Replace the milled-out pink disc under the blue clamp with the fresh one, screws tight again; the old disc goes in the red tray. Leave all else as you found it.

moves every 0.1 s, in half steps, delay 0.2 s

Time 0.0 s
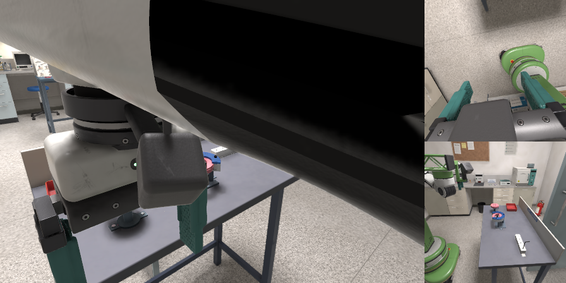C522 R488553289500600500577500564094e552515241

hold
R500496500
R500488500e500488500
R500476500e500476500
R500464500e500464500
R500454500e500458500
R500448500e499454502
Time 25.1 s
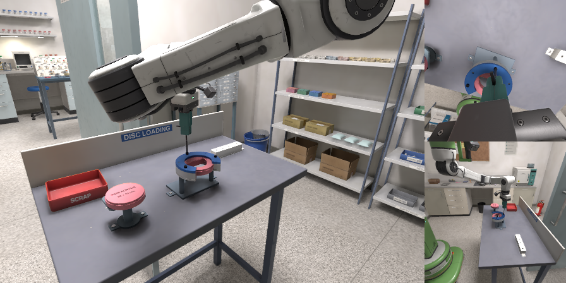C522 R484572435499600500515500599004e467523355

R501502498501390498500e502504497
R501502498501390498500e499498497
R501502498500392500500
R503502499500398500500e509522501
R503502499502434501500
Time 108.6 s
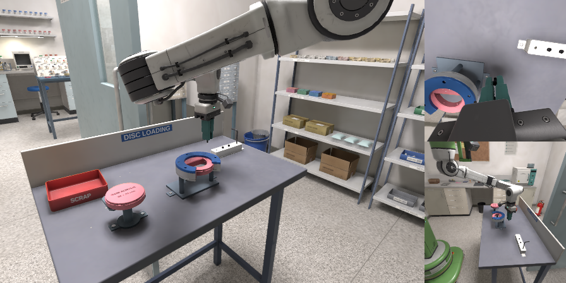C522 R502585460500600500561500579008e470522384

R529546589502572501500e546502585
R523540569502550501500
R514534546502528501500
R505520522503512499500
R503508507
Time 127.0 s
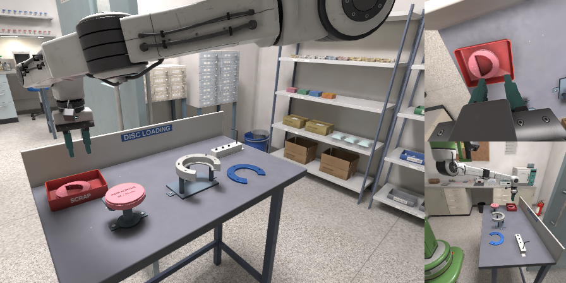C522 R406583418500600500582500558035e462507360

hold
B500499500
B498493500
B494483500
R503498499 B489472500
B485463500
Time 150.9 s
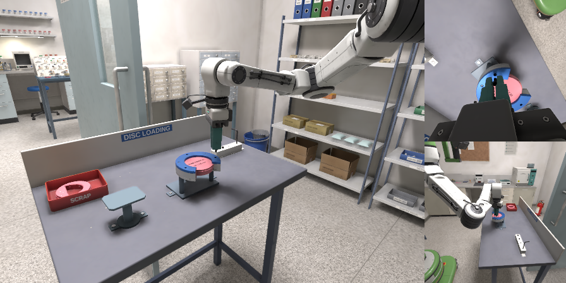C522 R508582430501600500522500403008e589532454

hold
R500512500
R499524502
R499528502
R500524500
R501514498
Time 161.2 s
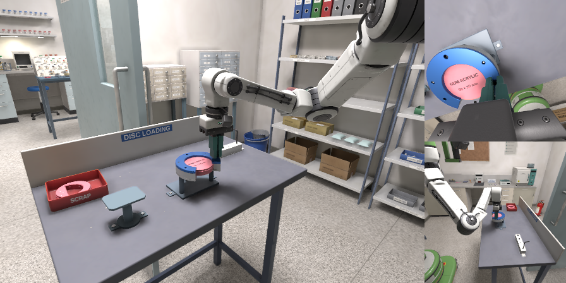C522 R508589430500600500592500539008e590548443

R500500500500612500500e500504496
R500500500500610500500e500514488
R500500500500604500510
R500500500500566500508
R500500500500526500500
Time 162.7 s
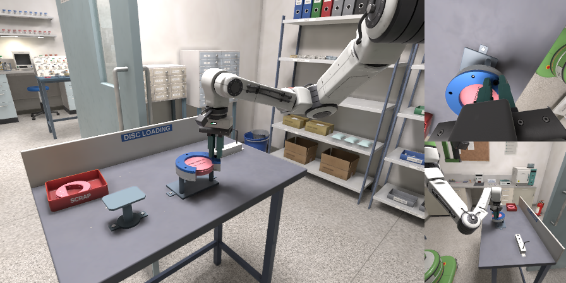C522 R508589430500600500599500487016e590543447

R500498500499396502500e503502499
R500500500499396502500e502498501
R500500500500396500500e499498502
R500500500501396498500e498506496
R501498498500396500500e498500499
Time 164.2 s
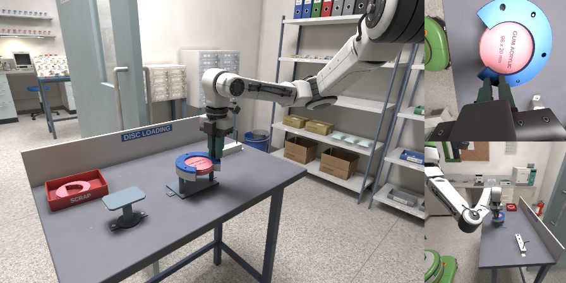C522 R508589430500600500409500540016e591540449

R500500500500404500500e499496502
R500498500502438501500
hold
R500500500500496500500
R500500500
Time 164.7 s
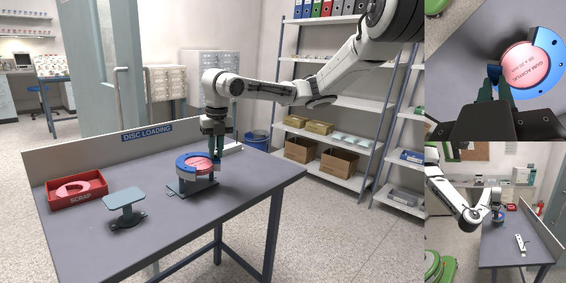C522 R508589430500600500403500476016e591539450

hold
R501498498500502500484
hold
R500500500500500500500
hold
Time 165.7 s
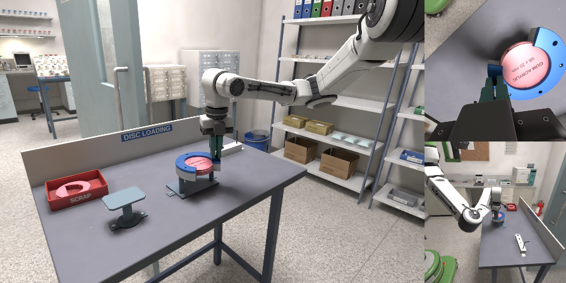C522 R508589430500600500402500478008e591539450

R500498500500600500500e498556461
R500498500500604500500e497540470
R500498500500604500500e500516486
R500500500500604500500e499502497
R500498500500604500500e501494506
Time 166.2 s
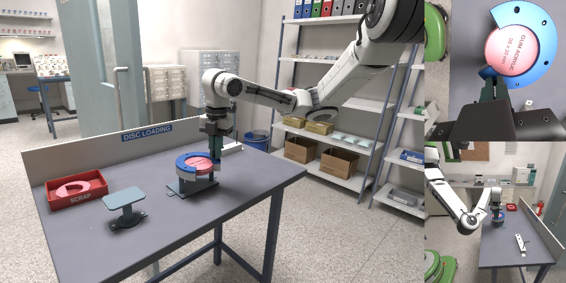C522 R508589430500600500419500559008e590548443

R500498500500604500500e500502500
R501498498500604500500e499504497
R501498498500604500500e501498503
R501498498500604500500e501492506
R501498498500604500500e499502497
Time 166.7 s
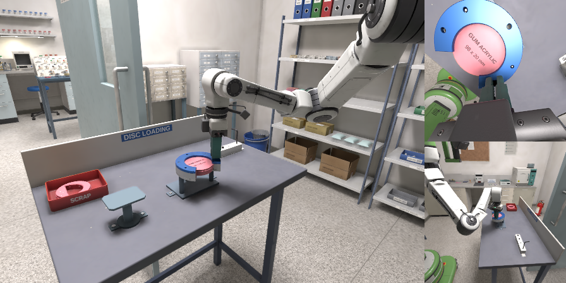C522 R508589430500600500501500600008e591548443

R501498498500604500500e499502497
R501498498500604500500e499498502
R501500498498604499500e501498503
R501500498498604499500e500500500
R501500498500604500500e500502500
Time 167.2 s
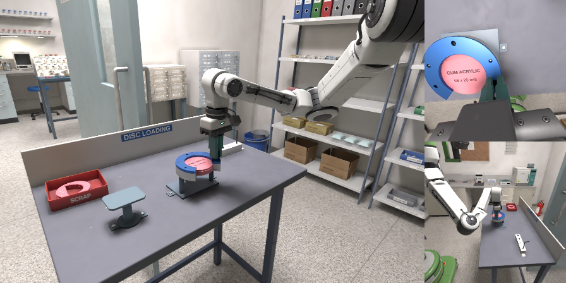C522 R508589430500600500582500557008e590548443

R501498498500604500500e501502498
R499498497499604502500e501502498
R499500497499604502500e501502498
R500498500500604500500e499512490
R500498500500598500514
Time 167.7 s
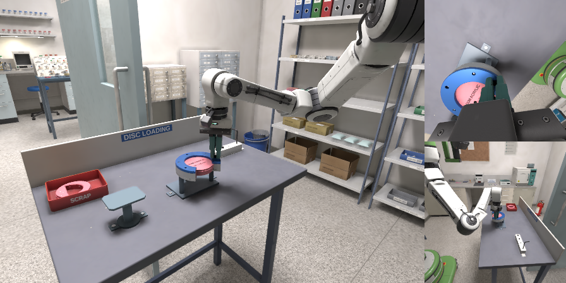C522 R508589430500600500594500466008e590548443

R501498498500562500500e498524480
R499498497499524502500
hold
hold
R502500501
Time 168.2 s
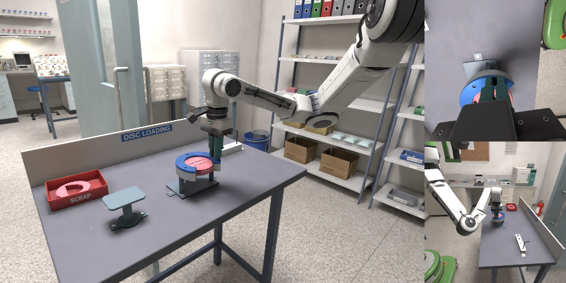C522 R507589430500600500568500427018e590552440

hold
hold
hold
R500476504
R500454512501496498500
R504458528500480500500
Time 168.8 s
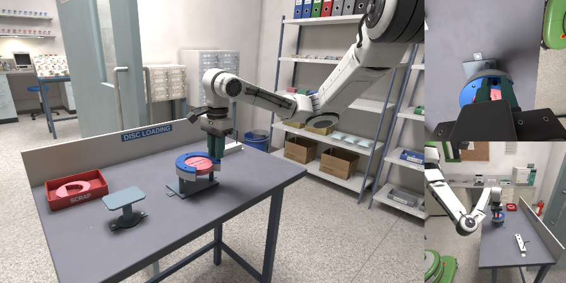C522 R508589430499600500569500427022e590552440

R507480545500460500500
R510500563500436500500
R510512570500416500500
R511518568500404500500
R510516563500400500500
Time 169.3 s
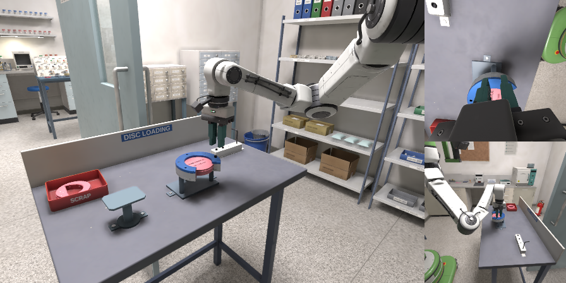C522 R509583441500600500590500456022e593542448

R509514557500400500500
R507512554500402500500e510474514
R506512551500404500500e507502497
R507514549500404500500e507504497
R509514550500404500500e504504498
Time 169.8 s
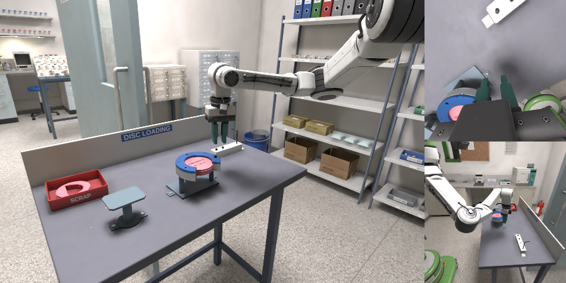C522 R511587457500600500590500543022e597534453

R509512550502404501500e503508495
R509512550502404501500e503500499
R509514553500404500500e500494504
R507514556500404500500e497492505
R508514559500406500500e496482510
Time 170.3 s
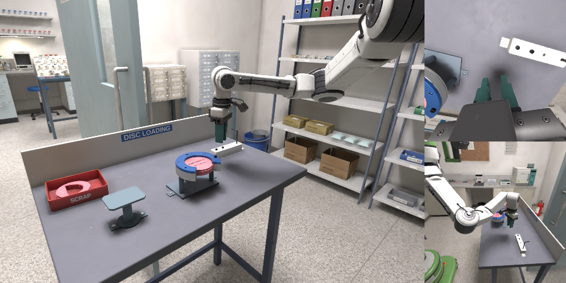C522 R514591470500600500525500597022e598534453

R509516565502410501500e492492505
R510520570502418501500e485514493
R509528562502436501500e477532483
R507542542500462500500e474546474
R503552521501484498500e478546472
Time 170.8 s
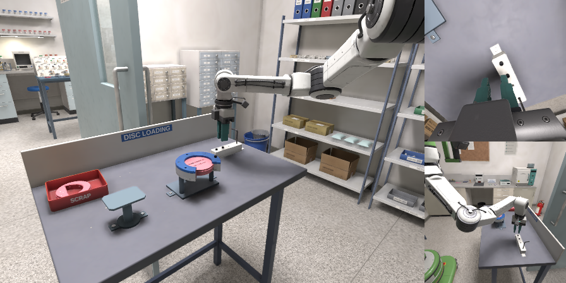C522 R516596487500600500449500586022e594535452

R501550506e485532479
R500536500502500501478
hold
R500504500
hold
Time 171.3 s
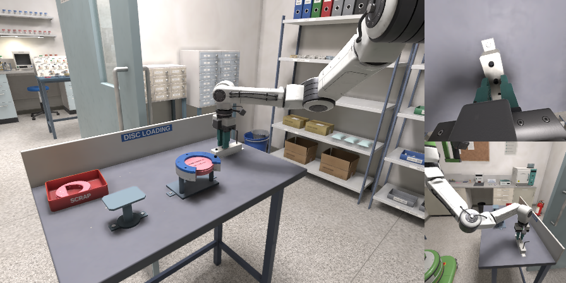C522 R517606492500600500439500579022e591541448

hold
hold
hold
hold
hold
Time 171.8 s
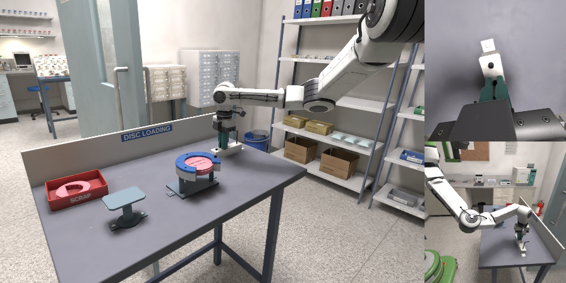C522 R517607492500600500439500579008e591542448

hold
R499472497
R497446493500498500500
R488436478500486500500
R476440459500468500500
R464452437498440499500e494482510
R458464424498414499500e481500500
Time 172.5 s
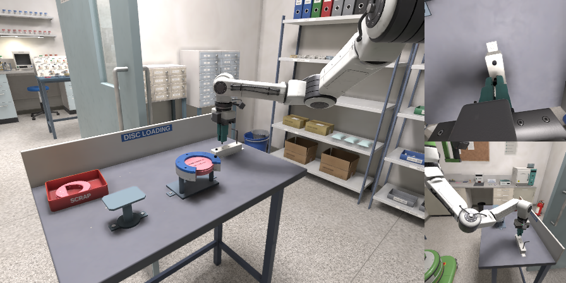C522 R515596488500600500434499575008e592539450

R458472424500398500500e478500501
R459474430500394500500e480492506
R464474437500394500500e477494502
R464478437500394500500e476490504
R465478438500394500500e475492503
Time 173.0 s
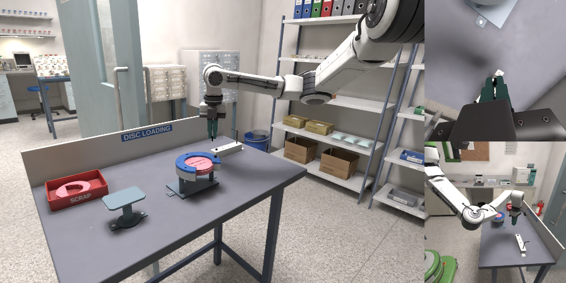C522 R503587468500600500400500491008e587536451

R467478439500394500500e470492503
R465478438500392500500e467490503
R464476437500392500500e463494498
R459474430498396499500e455488500
R458472424498402499500e452474505
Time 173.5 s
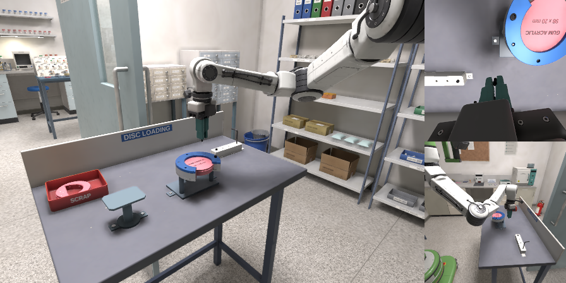C522 R494581452500600501452501412008e579534452

R462482429500420500500
R466494441499442502500
R477518462499470502500
R488534481500490500500
R497528493
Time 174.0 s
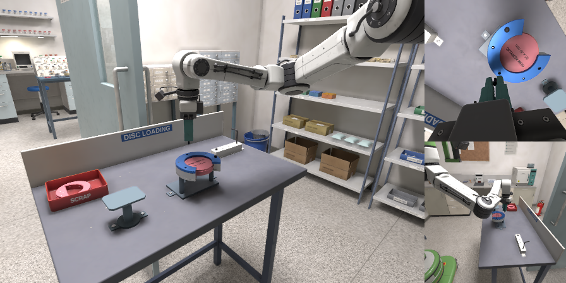C522 R484579436500600500513500401008e568529452

hold
hold
hold
R500512500
R499526502
R500530500
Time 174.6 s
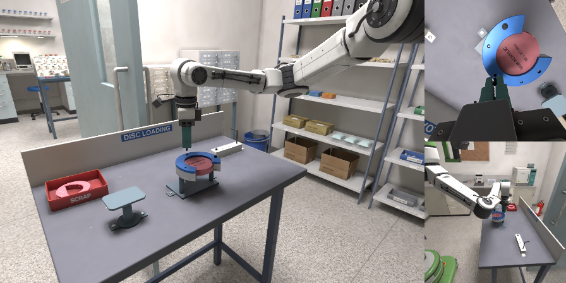C522 R484583435500600500514500401008e568531451

R500524500
R500514500
hold
R500500500
hold
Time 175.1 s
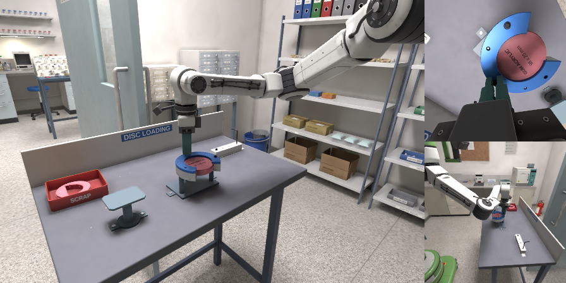C522 R484589435500600500514500401008e568533450

R500500500500506500500
R500500500500544500500e501522487
R498500499499586502500
R498500499499608502500e500546469
R498500499500612500500
R498500499500612500500
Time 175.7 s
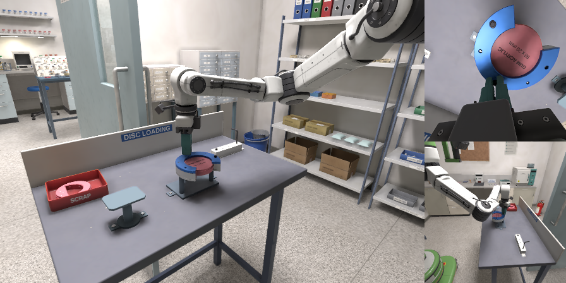C522 R484589435500600500473500404008e569539446

R498500499500612500500
R498500499500612500500e499522483
R498500499500612500500e502504497
R498500499500612500500e502496504
R498500499500612500500e501502498
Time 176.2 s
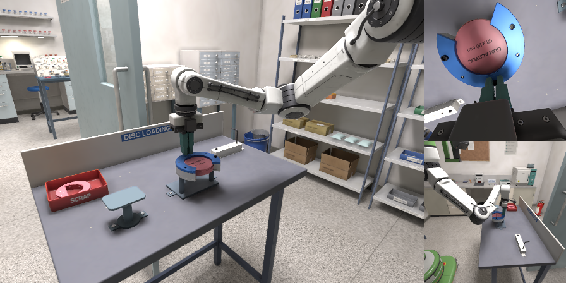C522 R484589435500600500404500473008e568546441

R498500499500612500500e500502500
R498500499500612500500e500504496
R498500499500612500500e499504497
R498500499500612500500e501498503
R498500499500612500500e500492507
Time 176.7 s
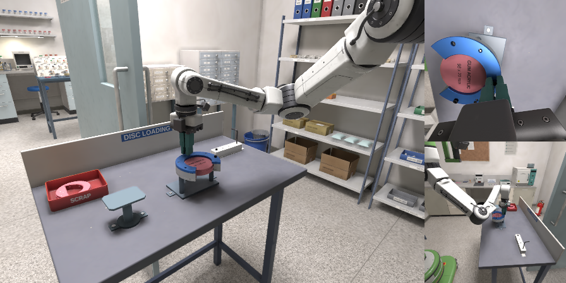C522 R484589435500600500426500568008e568546441

R498500499500612500500e500500500
R498500499502612501500e501500498
R498500499502612501500e500504496
R498500499500612500500e499504497
R498500499499612502500e501498503
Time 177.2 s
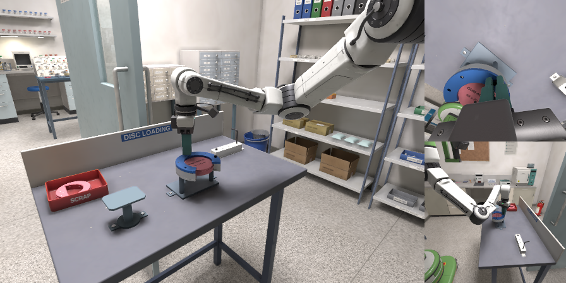C522 R484589435500600500519500598008e568546441

R498500499500612500500e501502498
R498500499500612500500e499502497
R498500499502612501500e501498503
R498500499502612501500e500492507
R497500501500612500500e501502498
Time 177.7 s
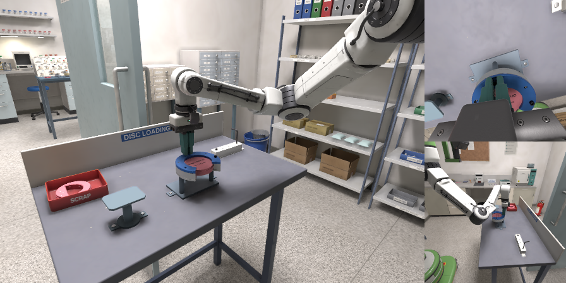C522 R484589435500600500594500535008e568546441

R498500499499612502500e501502498
R498500499500612500500
R498500499500604500510
R498500499502566501507
hold
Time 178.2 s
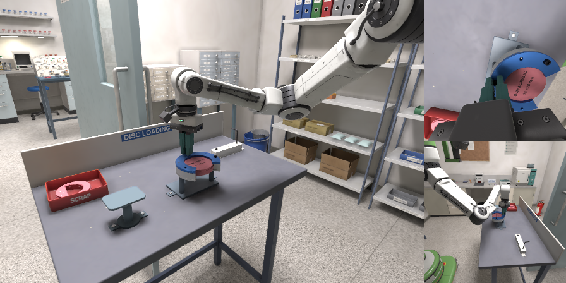C522 R484589435501600500584499446008e568547440

R500500500499504502500
R500500500499492502500
R500498500500456500500
R500496500500414500500
R502498501500394500500
